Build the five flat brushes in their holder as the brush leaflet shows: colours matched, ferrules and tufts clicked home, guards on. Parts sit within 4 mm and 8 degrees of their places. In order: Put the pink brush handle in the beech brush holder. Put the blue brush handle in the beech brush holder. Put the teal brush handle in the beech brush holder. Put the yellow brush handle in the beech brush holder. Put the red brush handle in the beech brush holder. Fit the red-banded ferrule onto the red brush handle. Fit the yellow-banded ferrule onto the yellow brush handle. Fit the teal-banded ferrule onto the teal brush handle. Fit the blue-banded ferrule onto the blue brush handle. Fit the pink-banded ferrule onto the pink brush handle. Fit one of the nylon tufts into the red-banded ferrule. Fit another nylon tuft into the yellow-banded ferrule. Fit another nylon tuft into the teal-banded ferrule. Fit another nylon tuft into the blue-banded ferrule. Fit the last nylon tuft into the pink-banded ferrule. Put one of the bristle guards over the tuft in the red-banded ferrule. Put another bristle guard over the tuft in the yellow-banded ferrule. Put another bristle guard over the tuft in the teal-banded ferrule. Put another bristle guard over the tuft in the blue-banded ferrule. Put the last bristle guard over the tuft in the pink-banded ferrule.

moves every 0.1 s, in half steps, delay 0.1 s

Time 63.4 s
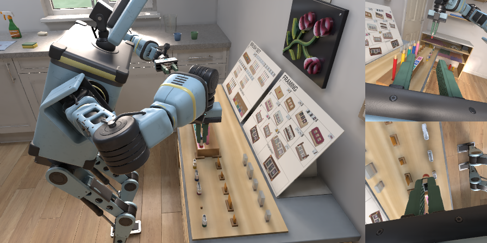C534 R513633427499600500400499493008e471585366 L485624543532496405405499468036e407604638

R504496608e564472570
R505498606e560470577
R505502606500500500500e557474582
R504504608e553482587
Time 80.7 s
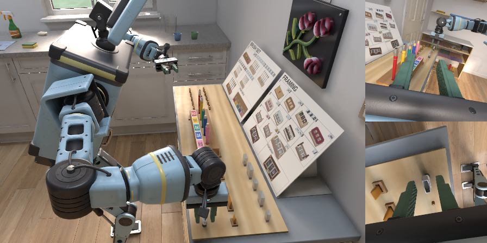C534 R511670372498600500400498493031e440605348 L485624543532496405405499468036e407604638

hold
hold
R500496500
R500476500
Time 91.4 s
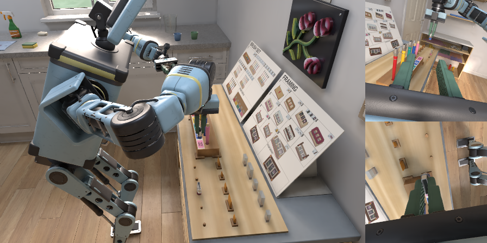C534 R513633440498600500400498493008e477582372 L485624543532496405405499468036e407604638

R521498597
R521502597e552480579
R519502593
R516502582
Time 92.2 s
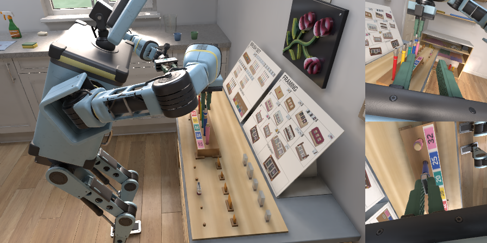C534 R520633472498600501400498493008e494577400 L485624543532496405405499468036e407604638

hold
hold
hold
R501506498
R499512497
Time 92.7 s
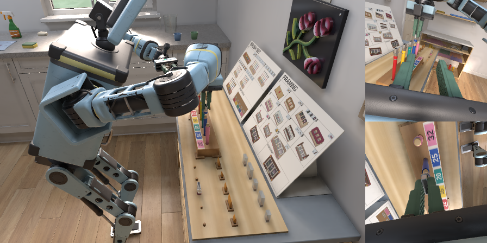C534 R520633473499600501400499493008e494578400 L485624543532496405405499468036e407604638

R498514499
R500514500
R502518501
R500522500
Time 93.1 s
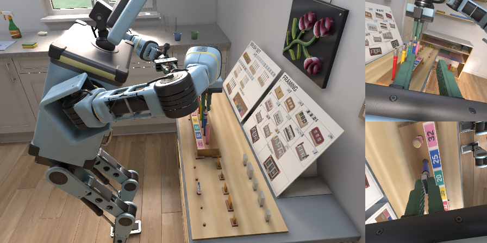C534 R520636472499600501400499493008e495579400 L485624543532496405405499468036e407604638

R500524500
R500524500e502504501
R500526500
R501522498
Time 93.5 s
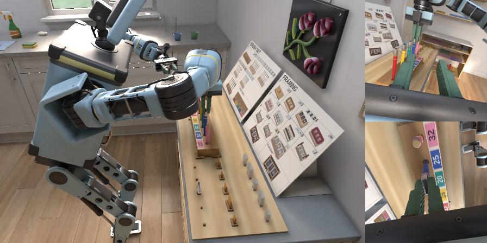C534 R520639473499600501400500493008e495579400 L485623543532496405405499468036e407604638

R501512498
R501500498
R501492498
R498486499
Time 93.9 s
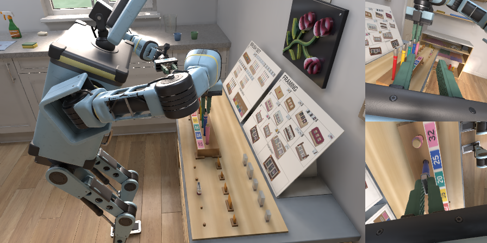C534 R520638473499600501400499493008e495579400 L485624543532496405405499468036e407604638

R498488499
hold
hold
R500506500
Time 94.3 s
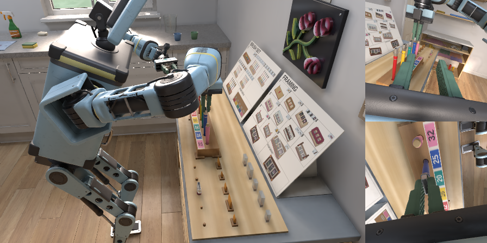C534 R520637473499600501400499493008e494579400 L485624543532496405405499468036e407604638

R500512500498498499525
R500510500
R500504500500500500500
hold
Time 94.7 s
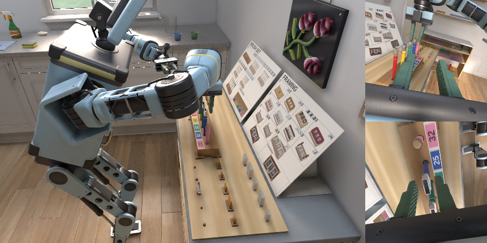C534 R520638473499600500400499492033e495579400 L485624543532496405405499468036e407604638

R501496498
R500480493
R496466483
R493472452
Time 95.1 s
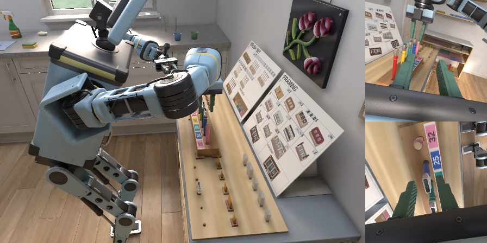C534 R520634471499600501400499492033e493578398 L485624543532496405405499468036e407604638

R490486420
R486496403e457506420
R486500400e449506420
R485502402
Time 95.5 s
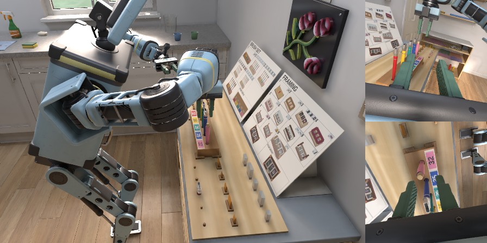C534 R517633451499600501400499492033e484579381 L485624543532496405405499468036e407604638

R486502403
R486506403
R486512403
R485522405
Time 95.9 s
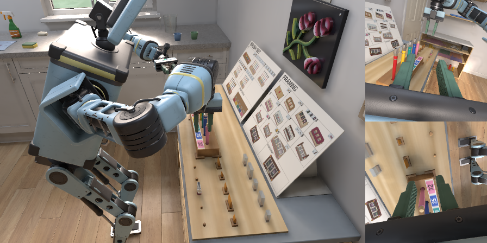C534 R514634429499600501400499492033e471585365 L485624543532496405405499468036e407604638

R486532408e437534447
R488546416e440530456
R491560425
R491574440
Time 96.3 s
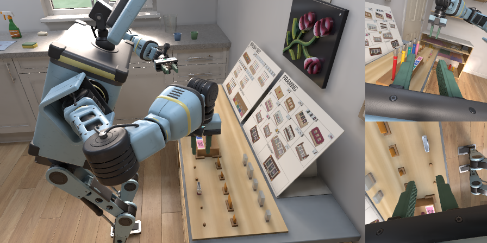C534 R511644410499600501400499492033e458593355 L485624543532496405405499468036e407604638

R493582455
R496576473
R499566487
R500548496
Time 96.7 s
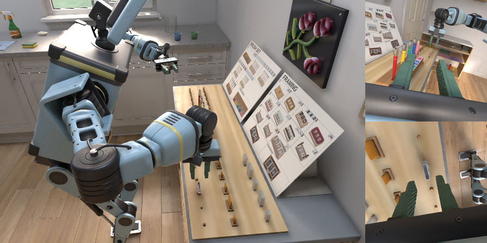C534 R509661404499600500400499492033e453599352 L485624543532496405405499468036e407604638

R501530498
R500514500
hold
hold
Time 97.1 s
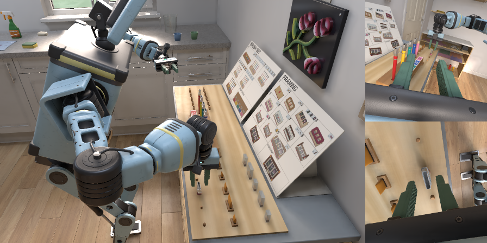C534 R509665403499600500400499492033e453601352 L485624543532496405405499468036e407604638

R500510500
R500522500
R500522500
R500516500
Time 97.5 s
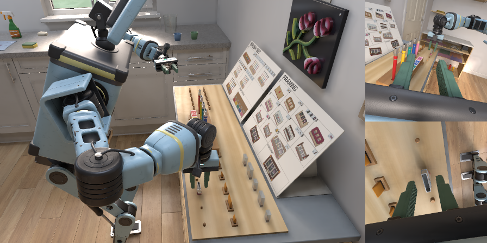C534 R509668403499600500400499492033e454601352 L485624543532496405405499468036e407604638

R500510500
R500506500
hold
hold
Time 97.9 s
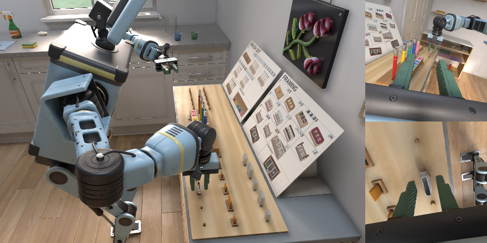C534 R509670403499600500400499492033e454602353 L485624543532496405405499468036e407604638

R500500500500500500467
hold
hold
hold
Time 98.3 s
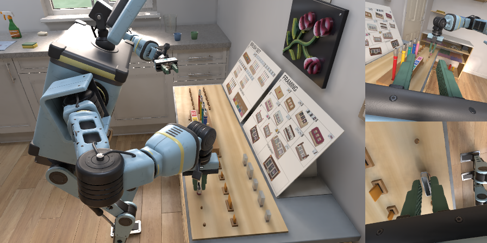C534 R509670403499600500400499492008e454602353 L485624543532496405405499468036e407604638

hold
hold
R500496500
R500480500
R499458502
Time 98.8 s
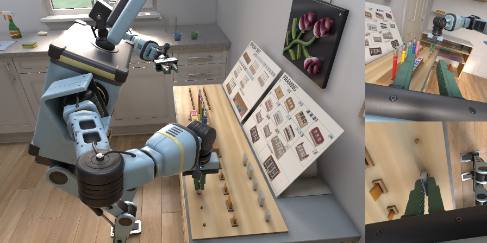C534 R509668403499600500400499492008e453601352 L485624543532496405405499468036e407604638

R501432506e500480500
R502414511e506474502
R505410525e516468513
R507416538
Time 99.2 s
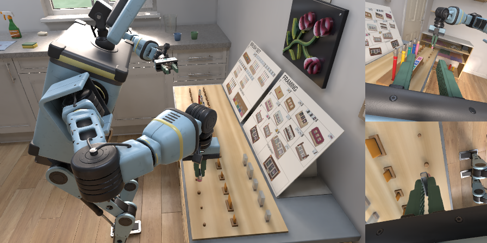C534 R510651406499600501400499492008e455596353 L485624543532496405405499468036e407604638

R510424554
R515436569
R517452580
R517464587
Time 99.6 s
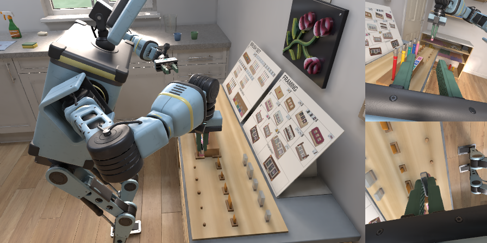C534 R513636421499600500400499492008e466588361 L485624543532496405405499468036e407604638

R520476591e562462559
R520486594e560466562
R519494593e558472569
R518500590
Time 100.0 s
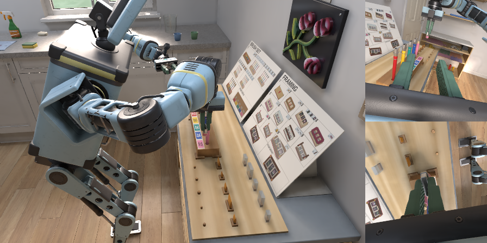C534 R518633442499600500400499492008e480581375 L485624543532496405405499468036e407604638

R516502579
R513502565
R508502546
R506500528
